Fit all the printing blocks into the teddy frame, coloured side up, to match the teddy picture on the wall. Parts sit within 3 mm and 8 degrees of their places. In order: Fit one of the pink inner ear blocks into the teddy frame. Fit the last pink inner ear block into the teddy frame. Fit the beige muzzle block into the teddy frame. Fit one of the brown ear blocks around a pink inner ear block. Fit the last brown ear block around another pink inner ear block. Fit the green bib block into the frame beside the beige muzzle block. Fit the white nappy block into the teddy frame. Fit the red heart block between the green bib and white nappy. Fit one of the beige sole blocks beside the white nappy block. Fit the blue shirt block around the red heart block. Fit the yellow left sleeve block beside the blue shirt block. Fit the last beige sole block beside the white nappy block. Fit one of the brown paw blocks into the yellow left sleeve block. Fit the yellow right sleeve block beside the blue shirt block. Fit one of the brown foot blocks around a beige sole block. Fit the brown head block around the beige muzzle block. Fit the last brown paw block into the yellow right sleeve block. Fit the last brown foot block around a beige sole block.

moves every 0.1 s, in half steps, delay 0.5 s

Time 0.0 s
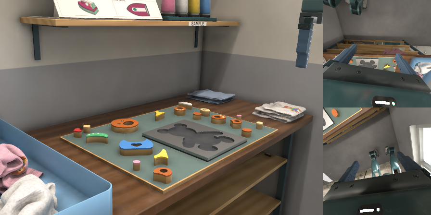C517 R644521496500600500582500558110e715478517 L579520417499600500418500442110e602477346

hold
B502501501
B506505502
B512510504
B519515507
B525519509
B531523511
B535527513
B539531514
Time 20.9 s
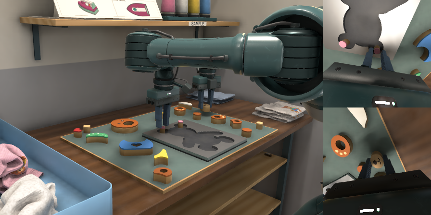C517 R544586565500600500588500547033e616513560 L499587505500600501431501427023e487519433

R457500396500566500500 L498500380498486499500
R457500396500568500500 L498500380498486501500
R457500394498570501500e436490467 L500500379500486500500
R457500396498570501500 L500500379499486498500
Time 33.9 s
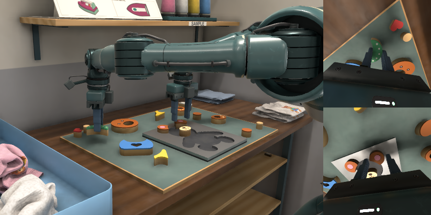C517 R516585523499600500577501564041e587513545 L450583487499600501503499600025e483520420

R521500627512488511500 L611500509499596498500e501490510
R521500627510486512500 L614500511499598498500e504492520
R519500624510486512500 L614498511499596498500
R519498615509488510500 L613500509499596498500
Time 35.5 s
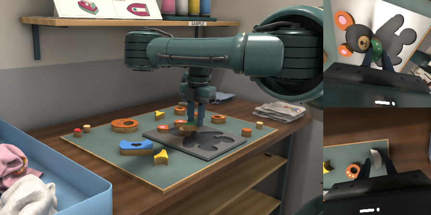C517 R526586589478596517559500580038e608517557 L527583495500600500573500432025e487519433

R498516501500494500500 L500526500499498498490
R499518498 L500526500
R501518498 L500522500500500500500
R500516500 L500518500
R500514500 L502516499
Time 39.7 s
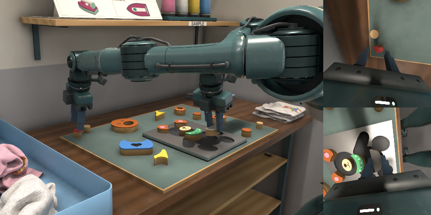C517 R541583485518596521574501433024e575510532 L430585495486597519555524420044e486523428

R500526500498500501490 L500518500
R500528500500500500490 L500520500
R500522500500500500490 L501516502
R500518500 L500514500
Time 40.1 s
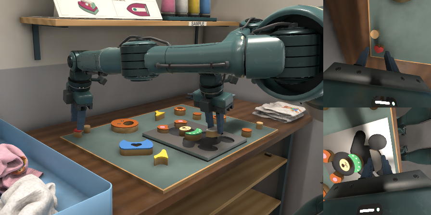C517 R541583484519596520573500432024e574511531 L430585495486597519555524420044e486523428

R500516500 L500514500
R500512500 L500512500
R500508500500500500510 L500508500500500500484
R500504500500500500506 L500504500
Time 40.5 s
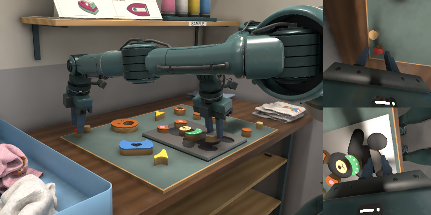C517 R541588483519596520573500432024e574514531 L430589495487597519555523420044e487525429

hold
hold
hold
L498500501500500500495
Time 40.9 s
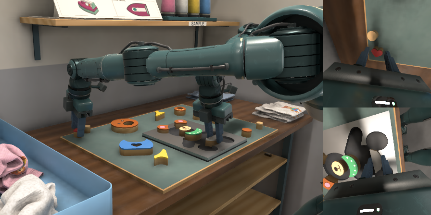C517 R541591484519596520573500432027e574515530 L430591495487597519555523420040e487526430

R500498500 L498498501
R500490500 L500490500
R500482500 L500476500
R502472501 L502458499500498500500
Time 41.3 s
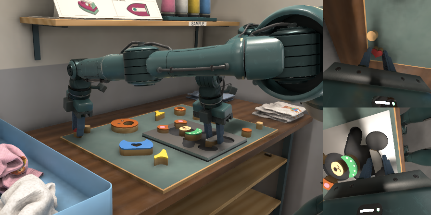C517 R541591483519596520573500432030e574515530 L430591495487597519555523420032e487526430

R506468507500500500506 L510452499500496500500
R521476521497500503500 L530466497498484499500
R540488538495500506500 L555484494497472497500
R562498557493500506500 L584494494495458497500
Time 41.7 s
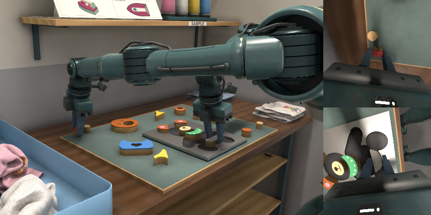C517 R541590483519596520573500432030e574515530 L430590495487597519555523420030e487526430

R577502571492500507500 L606498492494446495500e489478464
R588500581488500510500 L622500489496438493500e492480473
R591500584488500510500 L628500490496436493500e497484488
R589500582490500509500 L628500490495436491500
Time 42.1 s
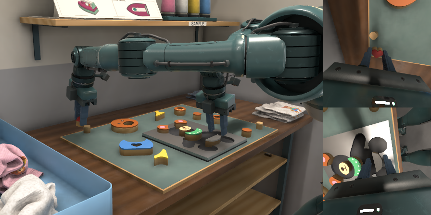C517 R546584488516597518573500432036e579511537 L437582495486598517564522426030e484520423

R591502584490500509500 L630500489497434490500
R588500581490500509500 L629500492499434490500
R585500577490502509500 L631500493499434490500
R568502563493502506500e640504495 L631500493499436490500
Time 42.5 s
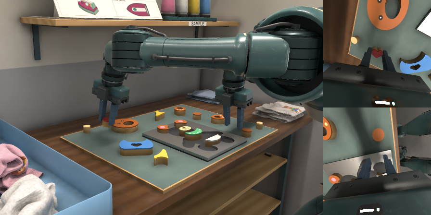C517 R561584502510599511573500432036e596510551 L458582494485598508587518454030e482517417

R549506548495500506500e600504485 L629500492502436491500
R529510529e555504488 L629500493504434491500
R515514514 L627500494504434491500
R504510505 L615500494502442493500
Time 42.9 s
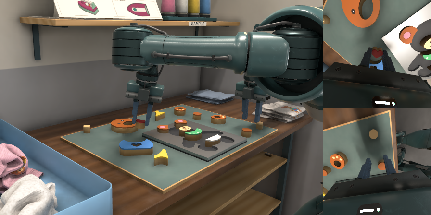C517 R580584520503600504573500432036e631510562 L485582492489599501599511499030e482516418

L599500496502450493500
L570506498503464495500
L543510498503476497500e506504515
L520508498
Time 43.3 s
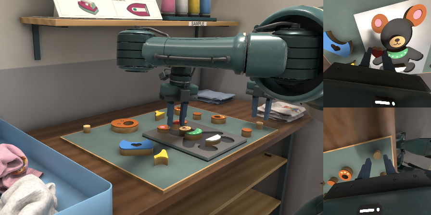C517 R589586529499600501573501432036e655511560 L516582491496600499587504550030e485518426

hold
hold
hold
R502508499498502501500 L498514501500504500500
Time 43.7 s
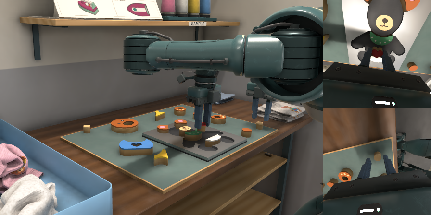C517 R589587529500600501573501432036e655511560 L532583490500600500570500572030e487520432

R502516499 L498526501501506498500
R502518499 L500528500501506498500
R499516498 L500522500
R500514500 L500518500
R500512500 L500516500
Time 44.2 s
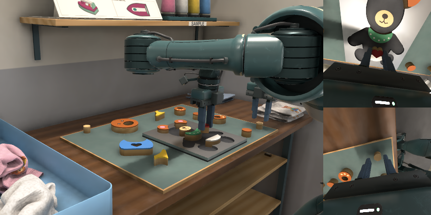C517 R589587529500600501573501432036e654511560 L533583490500600500569500573030e487520432

R500510500 L500512500
R500508500500500500484 L500510500500500500510
L500504500500500500505
L500502500
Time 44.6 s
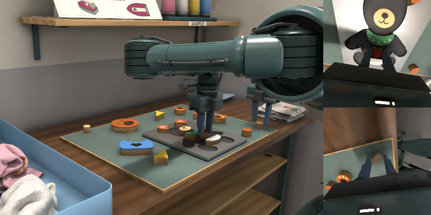C517 R589591529500600500573500431036e654513560 L533589490501600501571499570030e487524431

hold
L500500500
hold
R500496500500500500497 L500496500
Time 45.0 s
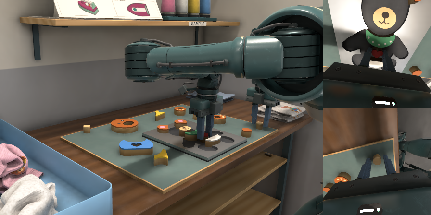C517 R589593529500600500573500431035e654514560 L533591490501600501571499570035e487525431

R500486500 L500490500
R500474500 L500484500
R497462497 L498474499
R494454493 L491470496500500500515
R482464480 L472476489500504500500
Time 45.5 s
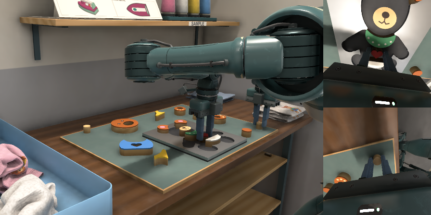C517 R589593529500600500573500431022e654514560 L533591490501600501571499570035e487525432

R465484464 L451490481500510500530
R444496445e400488513 L426498469500516500500
R430500433e378490509 L406500463498520501527
R426500424e365494496 L396500457499520502500
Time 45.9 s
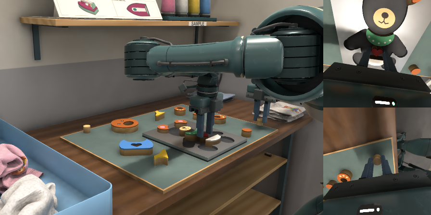C517 R589586529499600500573500431022e655511560 L533587490501600501571499570035e487522431

R423500422 L393502456501520502524
R421498421500498500500 L392500457500522500500
R423500420 L392500459498522501521
R429502427 L401500460499520502500
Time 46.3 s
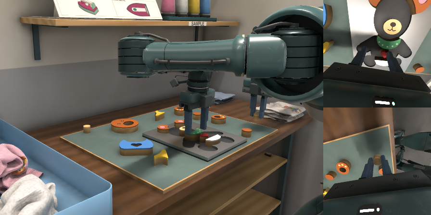C517 R582583521500600500573500431022e643509562 L523585486501600501576499565063e484520422

R440502438 L417502466501518502500e500488458
R458502456 L441508478500512500500e501494475
R474504474 L463512486500508500500
R488504489 L484510494
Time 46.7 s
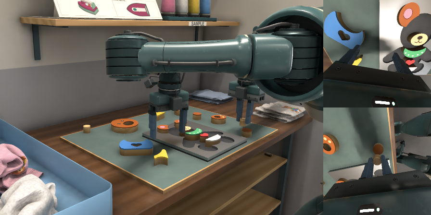C517 R566583505500600500573500431022e615509559 L500585476501600501585499553096e481519405

hold
hold
hold
hold
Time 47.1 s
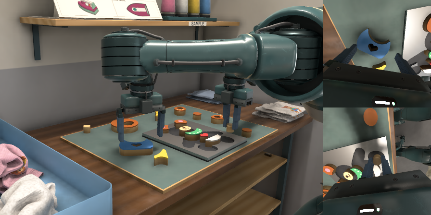C517 R553583491500600500573500432022e596511551 L483585469500600501591500542110e481518396

R500514500 L502508499
R502528499502500501500 L502516499
R502530499 L501520498
R500522500 L499516498501498502500
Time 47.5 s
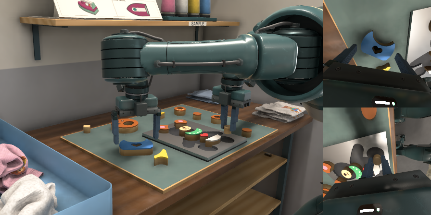C517 R552583490500600500573500432022e594511550 L480586468500600501592500540110e481518395

R501518502 L500514500
R500514500 L501512502500500500500
R500510500 L500510500
R500508500500500500505 L500508500500500500487
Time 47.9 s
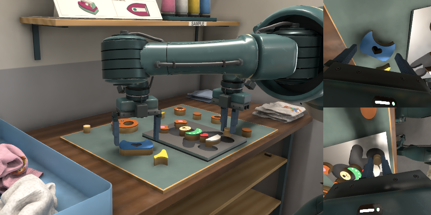C517 R552587490500600500573501432022e594513549 L481588468500600501592500540110e481519395

R500506500
hold
hold
hold
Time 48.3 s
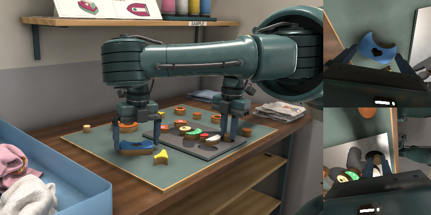C517 R552591490499600501573501432022e593515549 L481591468499600501591500541110e481520395

R500498500 L502498499500500500497
R500496500 L502496499500500500497
R500490500 L500486500500500500497
R500484500 L498474501
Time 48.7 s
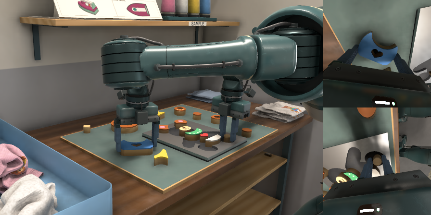C517 R552592490499600501573501432027e593516549 L481592468499600501591500541099e481521395

R497474503 L500460500
R494468508500500500515 L502452499500498500500
R482476524500498500500e510476507 L510462497500494500500
R467490543501496502521e512486507 L518482497500488500500
R448498565503494503500 L529496500498482501500
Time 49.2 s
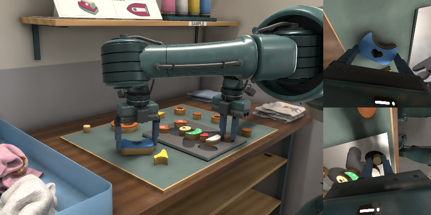C517 R552590490500600501573501432027e593515549 L481590468499600501591500541099e481520395

R436500581504492505500 L540500503498476501500
R429498592504492505500 L553498510500474500500
R426500597506492505500 L560500512499474498500e498494523
R424500597506490505500 L566500518499472498500
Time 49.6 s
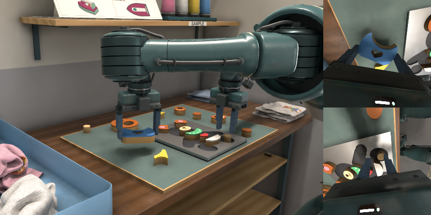C517 R549585493499600501574501432043e594512550 L482582468499600501590500543099e481517394

R426502595504490507500 L570500525500472500500
R424502595504490507500 L578500533500472500500
R424500595504492507500 L583498540500474500500
R426500595504492505500 L590498545502474499500
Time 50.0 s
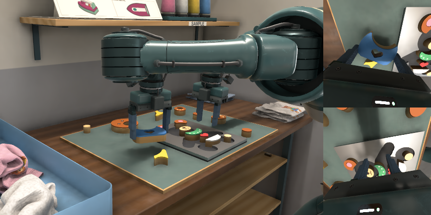C517 R535585511496600503577505437050e597512551 L492582469499600500581501558099e481518395

R426500595506490507500 L594500550502472499500
R433500584506492507500 L590500551499474498500
R440500572504492505500 L580502547499478498500
R456504550503494503500 L558504535500486500500
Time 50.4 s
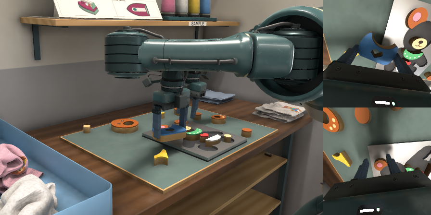C517 R519585531492600505581510442050e594514550 L507582475500600500568501574099e481517405

R473510529 L537504520502492499500
R487506512 L518502511
R495502504501500502500 L506500505500498500500
hold
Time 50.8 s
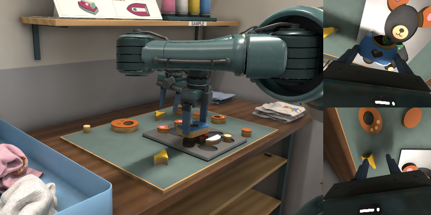C517 R504585550488599507584514447050e586518544 L526582486500600500552500585099e484519423

L499500498500500500500
L498500499
L498506499e500494500
L498512499500500500490
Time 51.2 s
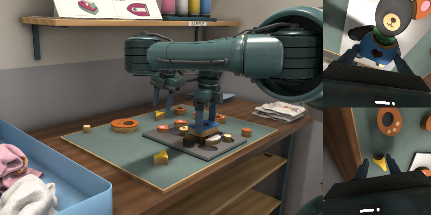C517 R499586556487599508585515449050e579521537 L533583490500600500547500588099e487521432

L500512500500500500490
L500512500500500500490
L500510500
L500508500
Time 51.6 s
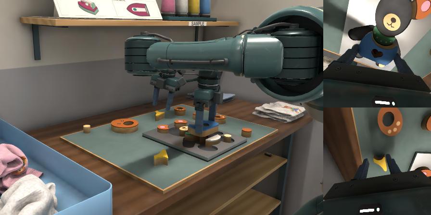C517 R499586556486599508585516449050e579521537 L533583490500600500547500588099e487521432

hold
L500502500
hold
hold
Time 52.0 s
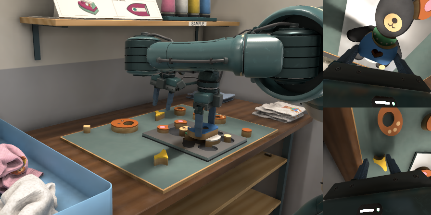C517 R499586556486599508585516449050e579521537 L533586490500600500547500588099e487521432

R500512500 L500504500
R501522498 L501510502502498501500
R501524498502500499500 L501514502
R500520500 L502514499500500500500
R500516500 L502512499
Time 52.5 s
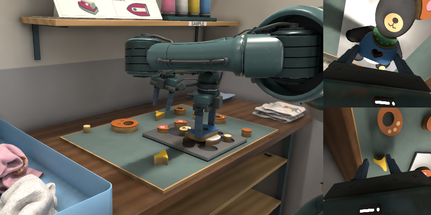C517 R499586556486599508585516449050e579521537 L533587490500600500547500588099e487522432

R500514500500500500484 L500512500500500500510
L500508500500500500506
hold
hold
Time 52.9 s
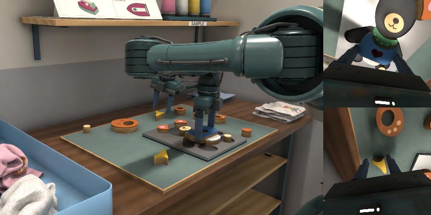C517 R499590555487599508585516449050e579522537 L533589490499600501547500589099e487523432

hold
hold
R500500500500500500496
hold
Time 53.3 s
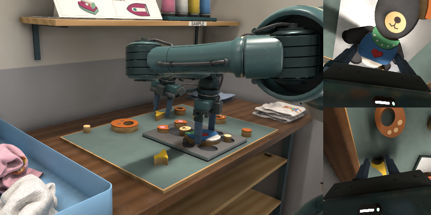C517 R499593555487599509585516449040e579524536 L533591490499600501547500588105e488524432

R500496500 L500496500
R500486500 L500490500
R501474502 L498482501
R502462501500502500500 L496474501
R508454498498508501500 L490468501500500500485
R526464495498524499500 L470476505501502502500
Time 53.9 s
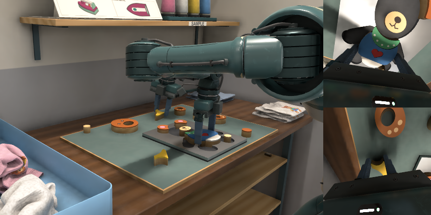C517 R499592555487599509585516449037e579524536 L533591490500600500547500588105e488524432

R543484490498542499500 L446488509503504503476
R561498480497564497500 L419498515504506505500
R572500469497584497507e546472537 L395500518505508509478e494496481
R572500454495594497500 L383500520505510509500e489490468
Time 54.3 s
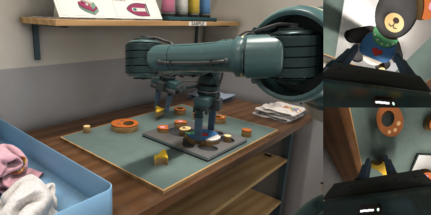C517 R499586556487599509584516448037e580519538 L533587490500600501547500588103e487521432

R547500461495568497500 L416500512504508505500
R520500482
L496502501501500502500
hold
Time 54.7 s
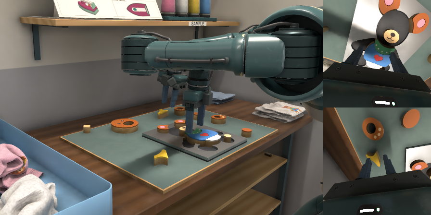C517 R510583552491599511560514421033e590514547 L519584493497600502550500587070e485520426

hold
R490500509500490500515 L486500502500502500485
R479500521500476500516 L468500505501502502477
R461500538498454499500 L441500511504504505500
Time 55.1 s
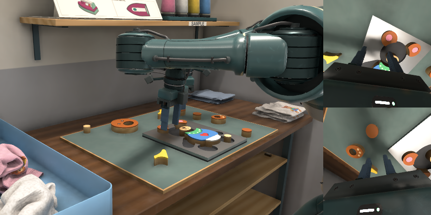C517 R518583547497599512526512404034e593512549 L505584494494600504554500584059e484519423

R446502551496436499500 L413500515504506507500
R446508551498436499500 L389500518506508507500
R454514543499446498500 L377500521507510508500
R472518527500466500500 L371500523507510508500
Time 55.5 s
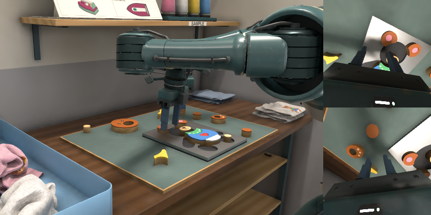C517 R517582547497599511528512405040e592512548 L504584495493600505554500584058e484519423

R489520512500484500500 L371500523507510508500
R495514506 L369500524507510510500
L373500522507512510500
L385500521507510508500
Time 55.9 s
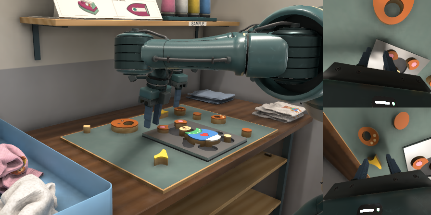C517 R507583557494600507563509423050e584517542 L487584497489599508557500582036e483519420

L404500520506508507500
L429504514506506507500
L457510508
L481508506
